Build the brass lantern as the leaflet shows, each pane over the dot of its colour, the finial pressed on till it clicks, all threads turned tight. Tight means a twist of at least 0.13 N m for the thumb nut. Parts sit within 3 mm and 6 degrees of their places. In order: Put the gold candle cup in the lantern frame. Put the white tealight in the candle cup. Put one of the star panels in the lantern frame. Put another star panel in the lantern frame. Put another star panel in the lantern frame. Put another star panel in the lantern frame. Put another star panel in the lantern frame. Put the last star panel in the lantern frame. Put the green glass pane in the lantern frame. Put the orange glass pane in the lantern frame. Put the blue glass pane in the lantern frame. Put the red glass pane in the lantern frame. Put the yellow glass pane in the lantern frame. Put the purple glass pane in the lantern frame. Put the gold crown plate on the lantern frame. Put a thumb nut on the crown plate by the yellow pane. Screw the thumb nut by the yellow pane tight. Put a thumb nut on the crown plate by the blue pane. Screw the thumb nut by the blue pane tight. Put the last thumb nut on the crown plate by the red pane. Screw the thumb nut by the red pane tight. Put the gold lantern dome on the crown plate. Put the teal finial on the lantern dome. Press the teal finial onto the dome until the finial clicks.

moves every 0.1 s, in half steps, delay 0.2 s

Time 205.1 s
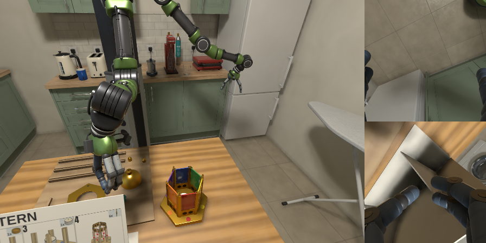C533 R452601325511587452581465453015t500484646i512515646m488516647e443564426 L599632575500600500405500531126t500575645i512426647m488426647e534548571

hold
hold
hold
hold
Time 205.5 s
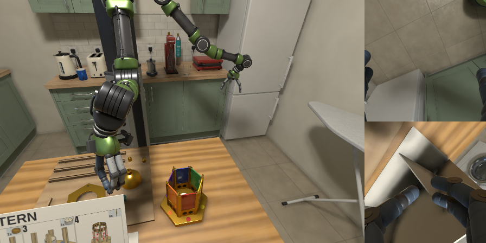C533 R452601325511587452581465454015t500484646i512515646m488516647e443564426 L599632575500600500405500531126t500575645i512426647m488426647e534548571

R498478502
R498460502
R500458502
hold
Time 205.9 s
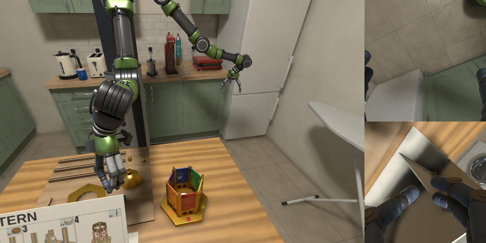C533 R452598325511587452581465454015t500484646i512515646m488516647e443564426 L599632575500600500405500531126t500575645i512426647m488426647e534548571

hold
hold
hold
Rt500499500
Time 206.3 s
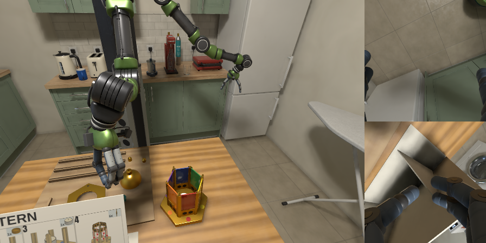C533 R452595325511587452581465454015t500484646i512515646m488516647e443564425 L599632575500600500405500531126t500575645i512426647m488426647e534548571

R498498502t500491503i500509503m500508503
Rt500472505i500527505m500527505
Rt500458503i500541503m500541503
Rt500452497i500548497m500549497
Rt500466495i500536495m500536495
hold
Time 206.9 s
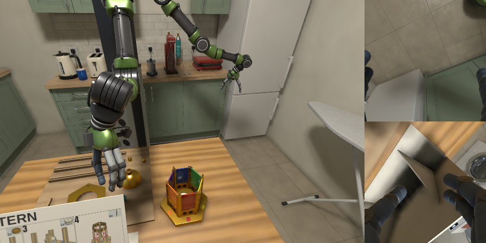C533 R452595325511587452581465454078t500451651i512546652m488546652e443564425 L599632575500600500405500531126t500575645i512426647m488426647e534548571

hold
Ri500502499m500502499
R494498504t500503500i500496500m500496500
R478500515496500502500t500511500i500488500m500488500
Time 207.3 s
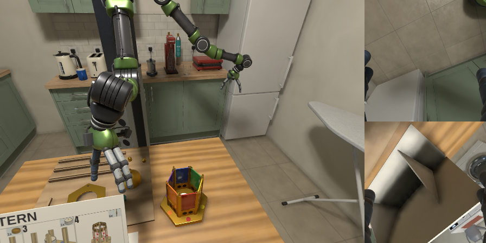C533 R452595325511587452581465454126t500426646i512574647m488574647e443564425 L599632575500600500405500531126t500575645i512426647m488426647e534548571

R455508527494502502500i500488500
R427530544502504506500t500510499i500490499m500490499
R405554557514506508500t500509499i500490499m500490499
R394574563524506511500t500510500i500489500m500489500
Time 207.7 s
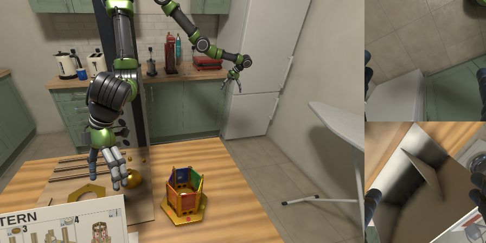C533 R447597328509587451581465453107t500437646i512561647m488561647e441566429 L599632575500600500405500531126t500575645i512426647m488426647e534548571

R390586565530508511500t500511500i500488500m500488500
R390594565534508511500t500511500i500487497m500488498
R392598563538510511500t500510497i500488493m500488494
R394600561540510511500t500511492i500487486m500487488
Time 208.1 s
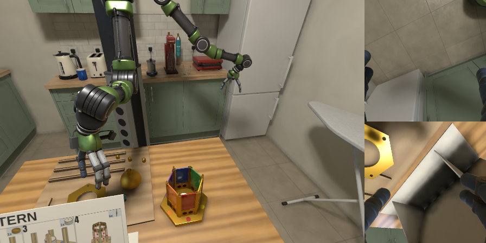C533 R432607337503592462581475447084t500448646i512549647m488549647e438567433 L599632576500600500405500531126t500575645i512426647m488426647e534548571

R398604559542510509500t500512486i500488487m500488486
R399606557538510507500t500512487i500491491m500490490
R405606555534510505500t500510491i500497496m500497495
R421598546526510505500t500504496i500497499m500497499
